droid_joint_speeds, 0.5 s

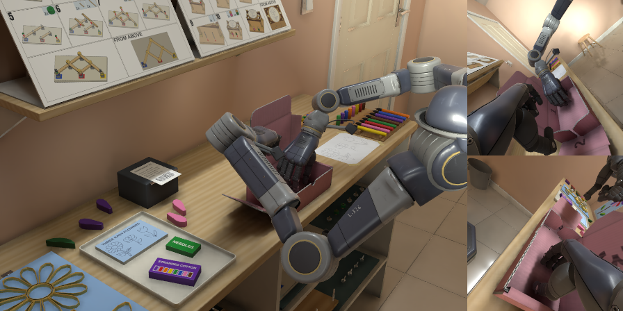R joints 33 79 -100 79 110 -51 -55, 500 -46 18, 5 0 -100, 3 100 0, 35, tips 16 18 125, 21 69 125, 4 69 125, -12 69 122, -27 72 109. L joints 42 51 -46 84 93 -88 -62, 503 122 144, 13 -37 -92, -5 92 -38, 31, tips 15 -15 107, 16 -78 108, 6 -44 74, -10 -40 66, -22 -39 59. Torso joints 536. Base. Camera -115 1087 727, 54 -72 -44, -80 -60 2

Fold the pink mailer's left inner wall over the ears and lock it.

[0.00, 0.00, 0.00, 0.00, 0.00, 0.00, 0.00, 0.53, -0.003, 0.016, 0.001, -0.002, 0.002, 0.000, 0.000, 0.000, 0.000, 0.000, 0.000, 0.000, 0.000, 0.000, 0.000, 0.25, 0.00, 0.19, -0.67, 0.42, -0.44, -0.66, 0.68, 0.000, 0.000, 0.000, 0.000, 0.000, 0.000, 0.000, 0.000, 0.000, 0.000, 0.000, 0.000, 0.000, 0.000, 0.000, 0.000, 0.000, 0.000, 0.000]
